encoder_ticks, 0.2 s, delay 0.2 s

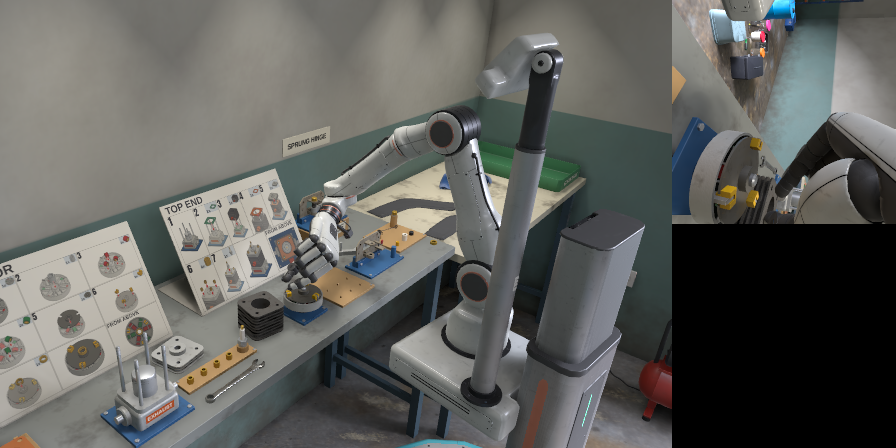R joints -5 18 116 -91 -103 11, 457 269 105, 24 77 -59, -94 33 4, 9, tips 21 46 176, 22 87 178, 9 64 89, -13 61 80, -32 59 72. Torso joints 462. Base. Camera -522 1084 875, 64 -63 -43, -68 -73 5
1993,2249,3369,1018,880,2172,9,21,46,176,22,87,178,9,64,89,-13,61,80,-32,59,72,462,0,0,2048

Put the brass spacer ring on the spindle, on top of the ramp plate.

1993,2247,3367,1021,876,2175,8,21,46,176,21,87,178,8,60,103,-14,57,91,-30,56,83,462,0,0,2048
